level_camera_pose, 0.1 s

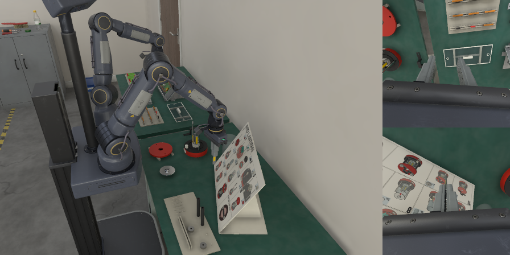R 96 805 1062, 0 100 -1, -53 0 85, 1. L -189 675 1604, 0 100 0, -12 0 99, 40. Base. Camera 983, -1 53 85, 100 1 0
R524701516500600499447500585001 L453669651500600500488500599040 B500500500

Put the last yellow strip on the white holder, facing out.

R529702531500600500422500563000
